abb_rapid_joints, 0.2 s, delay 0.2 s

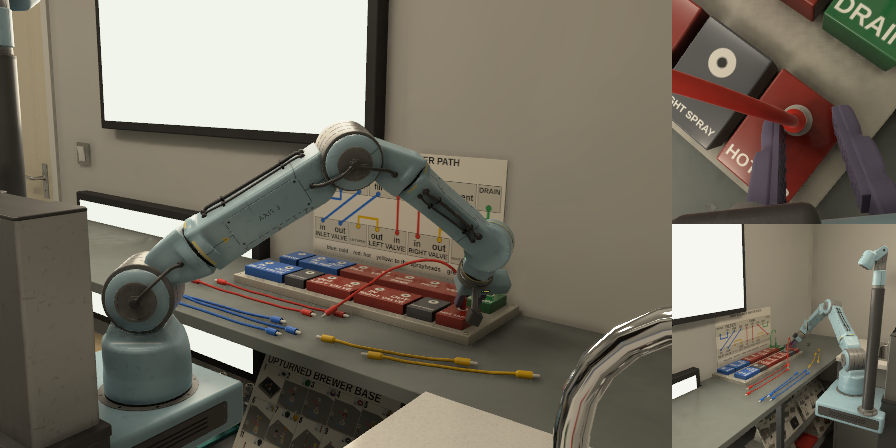R joints 51 50 15 79 18 64 -126, 596 -327 66, 45 46 -77, 71 -70 0, 30. Torso joints 539. Base. Camera -575 -856 474, 79 58 -19, 59 -81 2
MoveAbsJ [51.4,50.3,15.2,79.1,17.7,64.3,-126.0], vmax, fine, tool0;
g_MoveTo 30.1;
Set_torso [539.3];
Set_base [0.0,0.0,0.0];

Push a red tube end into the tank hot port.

MoveAbsJ [52.9,38.7,12.1,91.1,18.1,67.2,-117.3], vmax, fine, tool0;
g_MoveTo 27.5;
Set_base [0.1,0.1,0.0];
